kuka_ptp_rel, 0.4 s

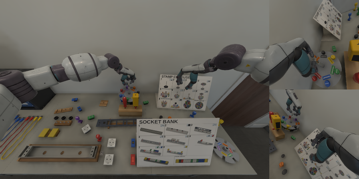R joints 135 74 -115 118 -98 50 -158, 658 -325 1084, -1 1 -100, 90 43 0, 35, tips 21 30 153, 34 86 155, 9 86 154. L joints 103 38 -87 90 86 -53 -4, 794 49 980, -3 3 -100, -57 82 4, 5, tips 24 -40 134, 26 -76 135, 9 -55 85. Torso joints 486. Base. Head 0 42. Camera 196 -1 1457, 74 0 -67, 0 -100 0

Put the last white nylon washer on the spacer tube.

R: PTP_REL {A1 -0.03, A2 0.02, A3 -0.02, A4 -0.08, A5 0.07, A6 -0.05, A7 -0.12}
R: GRIP(35.3)
L: PTP_REL {A1 -2.56, A2 -0.10, A3 1.43, A4 -2.29, A5 4.07, A6 1.01, A7 -3.28}
L: GRIP(2.6)
